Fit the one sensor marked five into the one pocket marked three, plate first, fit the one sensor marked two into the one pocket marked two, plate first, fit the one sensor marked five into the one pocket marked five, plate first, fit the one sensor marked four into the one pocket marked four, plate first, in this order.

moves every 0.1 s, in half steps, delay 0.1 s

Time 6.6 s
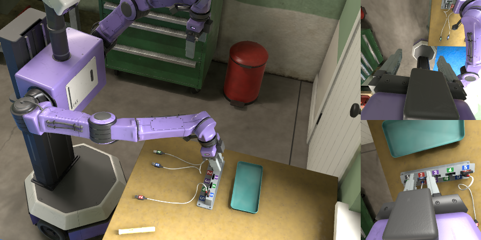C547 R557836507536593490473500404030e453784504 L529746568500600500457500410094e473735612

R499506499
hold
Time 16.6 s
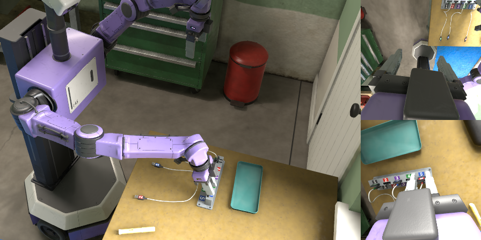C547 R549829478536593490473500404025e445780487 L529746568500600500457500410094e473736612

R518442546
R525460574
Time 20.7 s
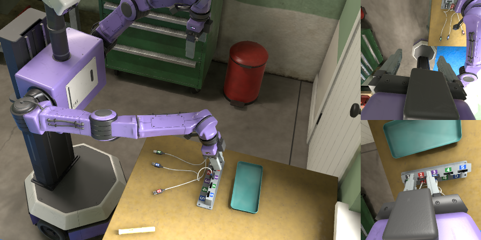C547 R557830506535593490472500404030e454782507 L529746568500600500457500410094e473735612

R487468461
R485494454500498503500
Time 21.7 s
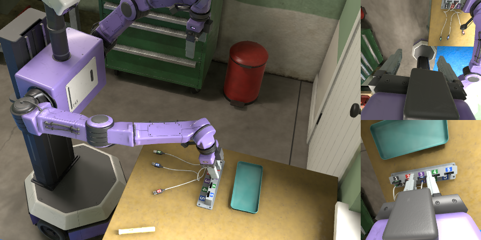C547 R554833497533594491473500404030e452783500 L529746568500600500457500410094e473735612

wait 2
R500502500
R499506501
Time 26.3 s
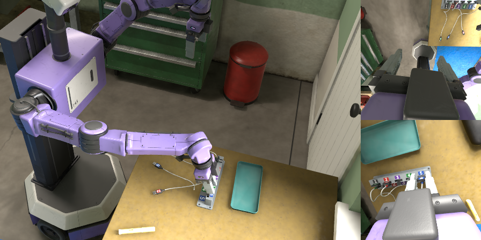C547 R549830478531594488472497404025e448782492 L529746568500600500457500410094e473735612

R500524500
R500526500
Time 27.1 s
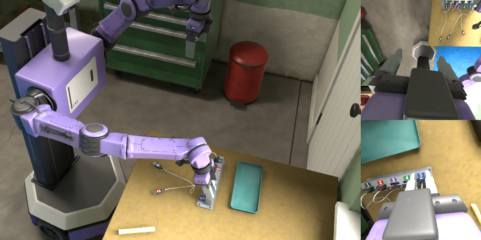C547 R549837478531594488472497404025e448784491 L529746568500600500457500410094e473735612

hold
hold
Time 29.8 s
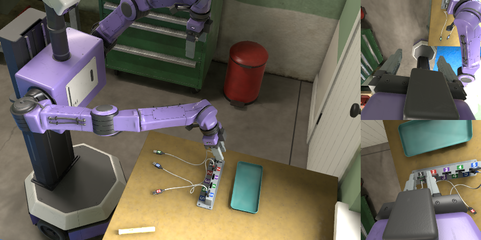C547 R559831516539592489473500404030e455782510 L529746568500600500457500410094e473735612

R500506500
hold
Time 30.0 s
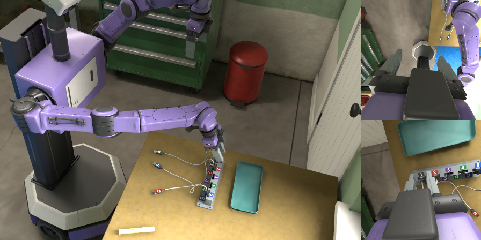C547 R559832516539591489473500404030e455782510 L529746568500600500457500410094e473735612

hold
R500500500
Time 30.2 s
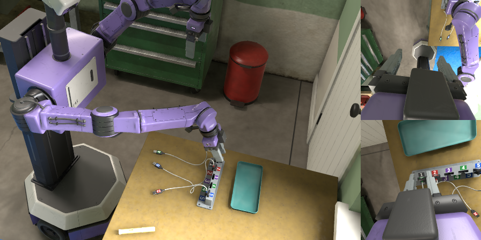C547 R559833516539591489473500404030e455782510 L529746568500600500457500410094e473735612

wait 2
R500502500
R500506500
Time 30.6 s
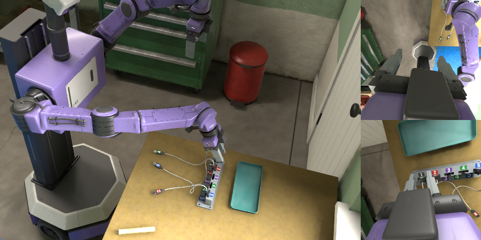C547 R559833516539591489473500404030e455782510 L529746568500600500457500410094e473735612

R500512500
R500516500
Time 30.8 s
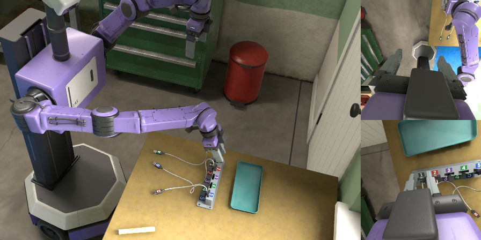C547 R559833516539591489473500404030e455783510 L529746568500600500457500410094e473735612

R500518500
R500516500
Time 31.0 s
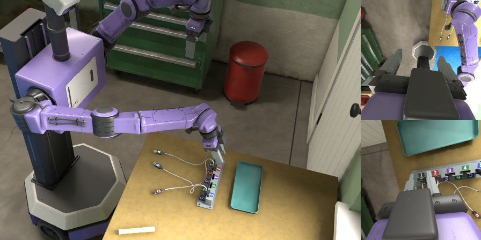C547 R559835516539591489473500404030e455783510 L529746568500600500457500410094e473735612

R500510500
R500506500
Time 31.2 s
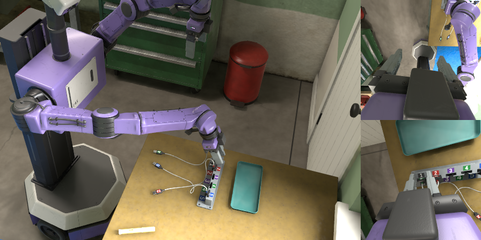C547 R559836516539591489473500404030e455784510 L529746568500600500457500410094e473735612

hold
hold
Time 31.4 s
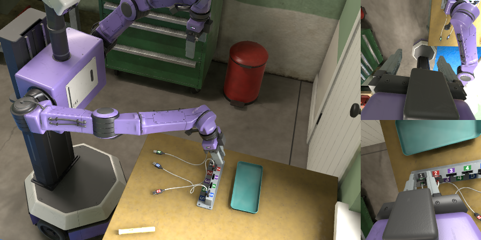C547 R559837516539591489473500404030e455784510 L529746568500600500457500410094e473735612

hold
R500498500500500500470
hold
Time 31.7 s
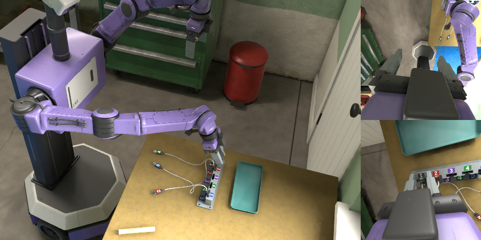C547 R559837516539591489473500404030e455784510 L529746568500600500457500410094e473735612

hold
R499500501
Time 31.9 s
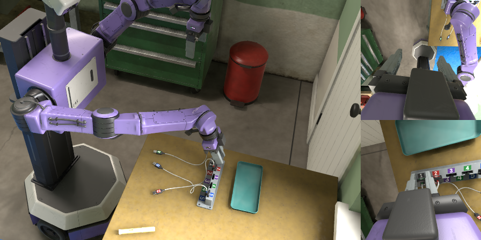C547 R559837516539591489473500404025e455784510 L529746568500600500457500410094e473735612

hold
hold
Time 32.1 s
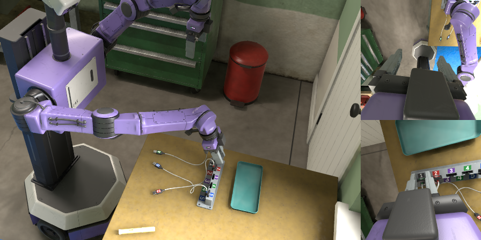C547 R559837516539591489473500404025e455784510 L529746568500600500457500410094e473735612

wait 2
R499496499
R499490499
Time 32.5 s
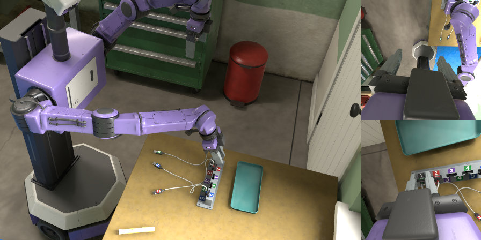C547 R559837516539591489474500404025e455784510 L529746568500600500457500410094e473735612

R499480499
R499472501
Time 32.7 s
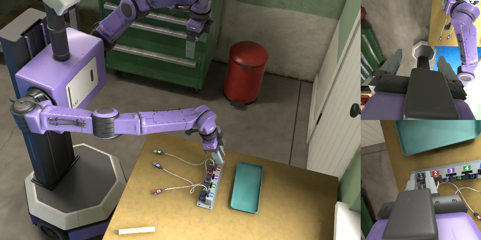C547 R559835516539591489474500404025e455783510 L529746568500600500457500410094e473735612

R499464501
R500458500
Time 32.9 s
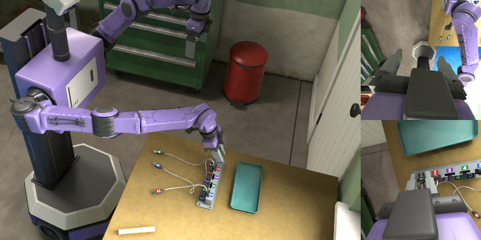C547 R559833516539591489473500404025e455783510 L529746568500600500457500410094e473735612

R500444492
R500434479
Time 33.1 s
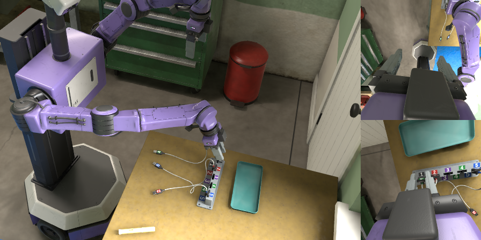C547 R559828516539591489473500404025e455780511 L529746568500600500457500410094e473735612

R492442452e490484478
R482460424
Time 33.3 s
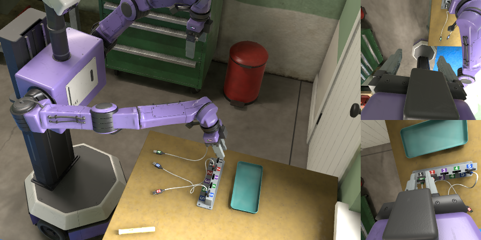C547 R559824514539591489474500404025e454779511 L529746568500600500457500410094e473735612

R474478398
R469494385
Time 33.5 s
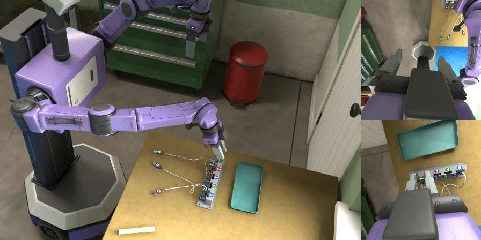C547 R557820505539591489473500404025e452777504 L529746568500600500457500410094e473735612

R468512392
R469528409
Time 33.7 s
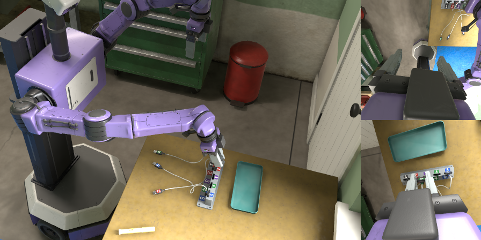C547 R555820498539591489473500404025e451777500 L529746568500600500457500410094e473735612

R477540442
R484544467e483518463
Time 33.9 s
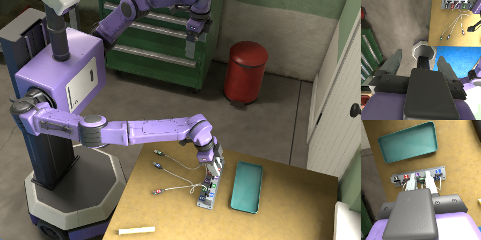C547 R552824489539591489473500404025e447777491 L529746568500600500457500410094e473735612

R492534488
R496520496
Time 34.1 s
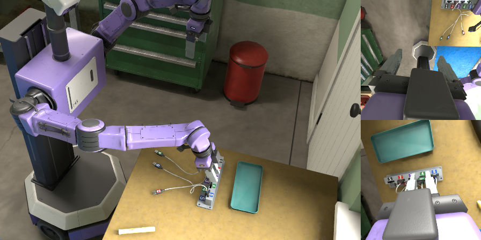C547 R551827488539591489474500404025e446777490 L529746568500600500457500410094e473735612

R500506500
hold
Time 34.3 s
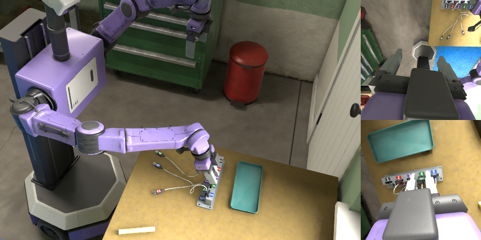C547 R551828487539591489474500404025e446779489 L529746568500600500457500410094e473735612

hold
hold
R503504500502500504500
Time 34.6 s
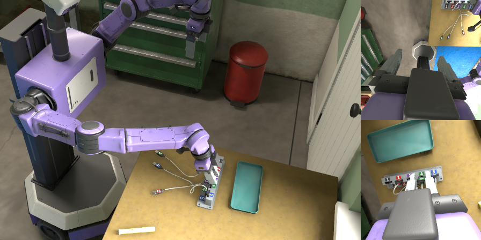C547 R551828487539591489473500404025e446779489 L529746568500600500457500410094e473735612

R503508500505500507500
R501512501
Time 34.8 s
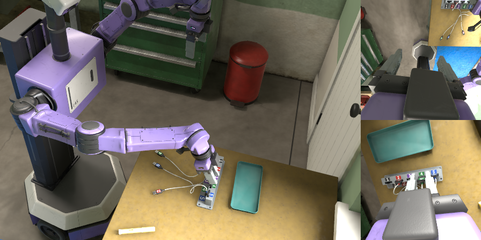C547 R551829487539592489473500404025e446779489 L529746568500600500457500410094e473735612

R500516500502500504500
R500518500
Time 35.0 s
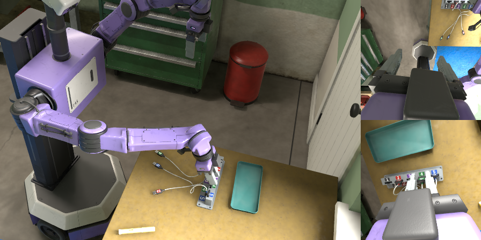C547 R552830487536593491473501404025e448781492 L529746568500600500457500410094e473735612

R500522500
R500526500
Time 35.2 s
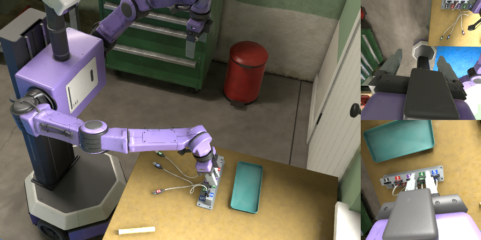C547 R552831487536593491473501404025e448782492 L529746568500600500457500410094e473735612

R500528500
R500524500
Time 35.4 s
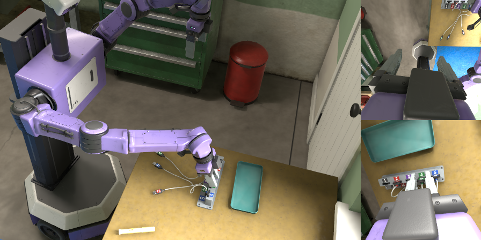C547 R552833487536593491473501404025e448782492 L529746568500600500457500410094e473735612

R500518500
R500512500
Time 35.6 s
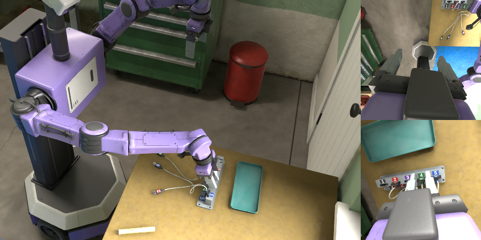C547 R552836487536593491473501404025e448783491 L529746568500600500457500410094e473735612

hold
R500504500
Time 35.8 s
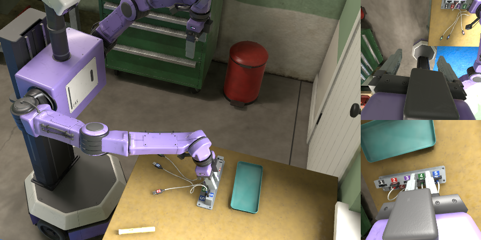C547 R552837487536593491473501404025e448783491 L529746568500600500457500410094e473735612

hold
hold
R500504500500500500510
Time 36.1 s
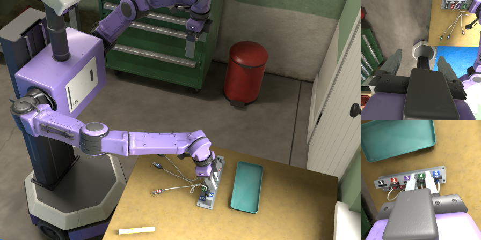C547 R552837487536593491473501404025e448783491 L529746568500600500457500410094e473735612

R500504500500500500505
hold
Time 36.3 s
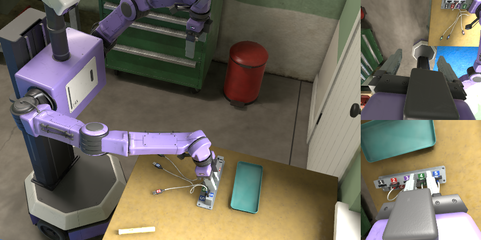C547 R552837487536593491473500404030e448783491 L529746568500600500457500410094e473735612

hold
R499498501
R499492501
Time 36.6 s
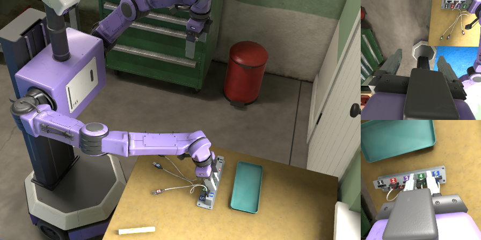C547 R552837487536593491473501404030e448783491 L529746568500600500457500410094e473735612

R500484500
R500472500
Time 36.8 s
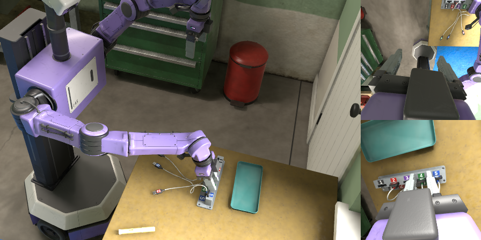C547 R551836487536593491473501404030e448783491 L529746568500600500457500410094e473735612

R499458501
R496442502
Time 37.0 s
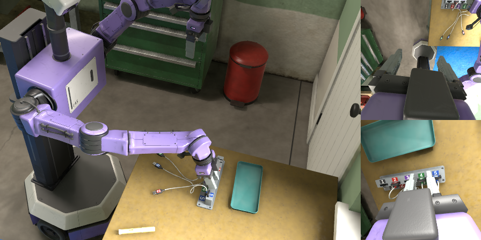C547 R552833487536593491473501404030e448782491 L529746568500600500457500410094e473735612

R492426503501500501509
R482410505e484460494
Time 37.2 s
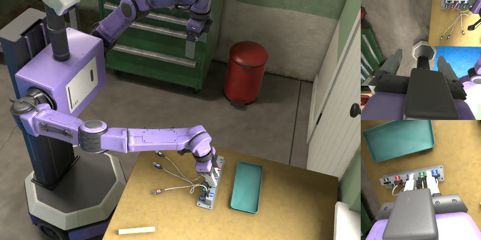C547 R551828488536593491473501404030e447779492 L529746568500600500457500410094e473735612

R472408507500500500540e479458481
R466416507500500500540
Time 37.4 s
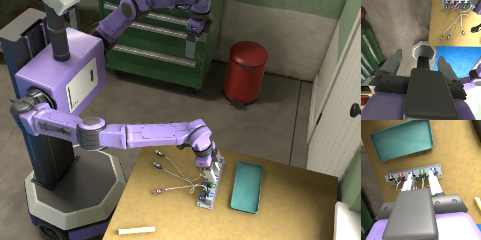C547 R549820488536593491474501404068e446775490 L529746568500600500457500410094e473735612

R469436507500500500526
R476456508
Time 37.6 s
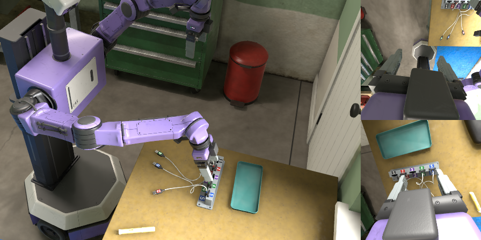C547 R546813489536593491474501404094e443772488 L529746568500600500457500410094e473736612

R485474505
hold
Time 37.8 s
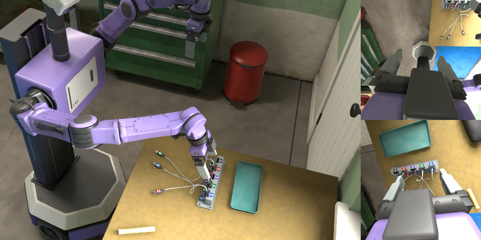C547 R545811489536593491474501404094e442771488 L529746568500600500457500410094e473736612

hold
hold
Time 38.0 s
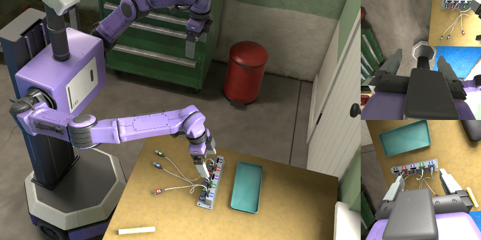C547 R544810489536593491474501404094e442770487 L529746568500600500457500410094e473736612

hold
hold
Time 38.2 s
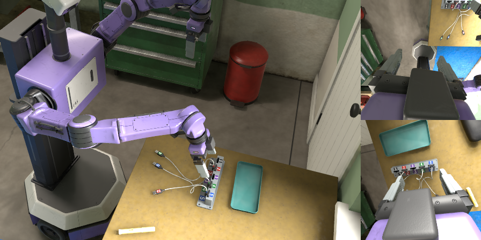C547 R544810489536593491474501404094e442770487 L529746568500600500457500410094e473736612

hold
hold
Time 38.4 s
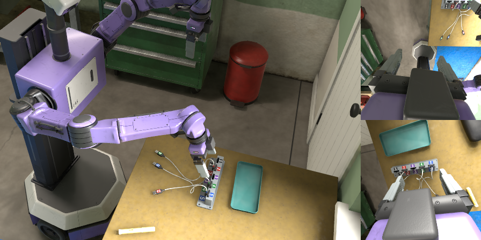C547 R544810489536593491474501404094e442770487 L529746568500600500457500410094e473736612

hold
hold
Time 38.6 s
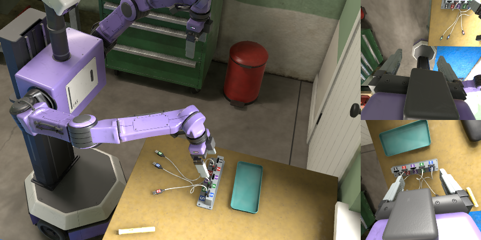C547 R544810489536593491474501404094e442770487 L529746568500600500457500410094e473736612

hold
hold
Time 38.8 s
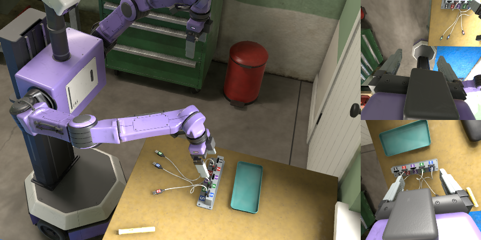C547 R544810489536593491474501404094e442770487 L529746568500600500457500410094e473736612

done
